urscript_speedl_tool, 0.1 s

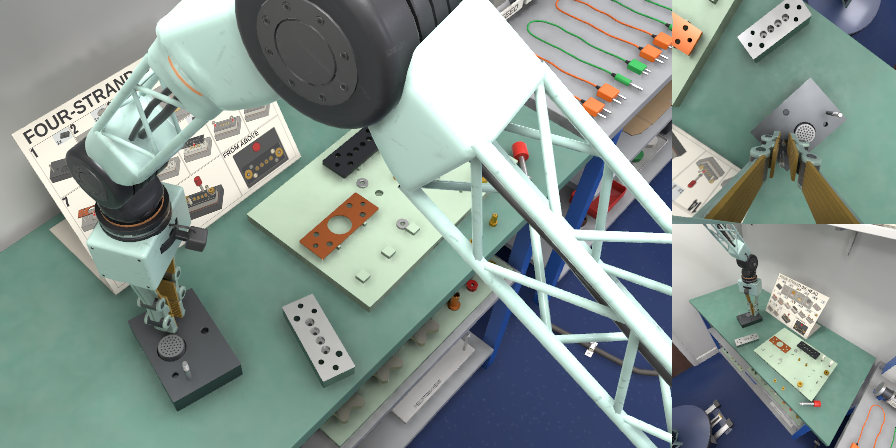R -247 975 585, 0 100 0, -28 0 -96, 16. Camera 1041, 0 79 61, 100 0 0

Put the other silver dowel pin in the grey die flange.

speedl(in_tool([0.014, -0.014, -0.080, 0.00, 0.00, 0.00]), a=5)
rq_move(224)
